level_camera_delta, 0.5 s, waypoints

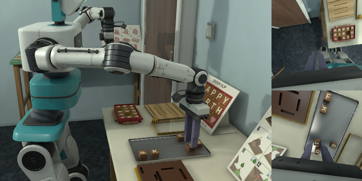R 218 522 924, 0 100 0, -36 0 93, 33. L -142 344 1454, 0 100 0, 20 0 -98, 14. Base. Camera 562, 0 33 95, 100 -2 0

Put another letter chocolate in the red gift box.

R500509500500501500497 L500500500500500500500 B500500500
